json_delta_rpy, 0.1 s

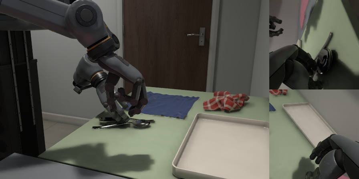R 566 -309 133, -13 0 -99, 94 32 -13, 28, tips 17 24 124, 26 69 124, 6 69 125, -13 41 66. L 471 -105 20, 54 27 -80, -52 85 -5, 23, tips 17 -27 124, 25 -66 125, 6 -66 125, -13 -40 66. Base. Camera 804 -838 333, -35 90 -26, 93 37 0

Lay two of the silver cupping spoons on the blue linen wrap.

{"right": {"grip": 0.30}, "left": {"grip": 0.14, "index": {"index_x": -1.0, "index_y": 0.3, "index_z": 0.1}}}
